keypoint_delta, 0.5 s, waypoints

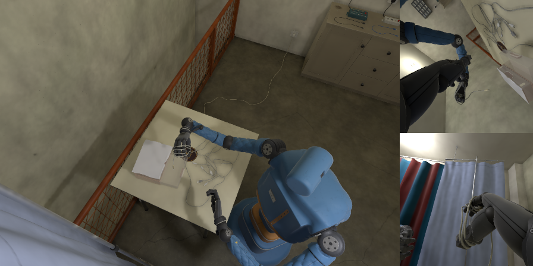R -41 1225 615, 12 37 -92, -40 -83 -39, 59, tips 17 9 121, 27 84 125, 6 84 124, -16 84 121. L 57 1352 414, -86 0 51, -51 0 -86, 0, tips 67 -95 79, 27 -80 104, 6 -85 111, -16 -79 105. Camera 2377, 2 85 52, 100 -3 0

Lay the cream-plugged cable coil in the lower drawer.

R483559531487548540481543504t502489499i500501500m500500500r499511498 L500500500i500500500m500500500r500500500
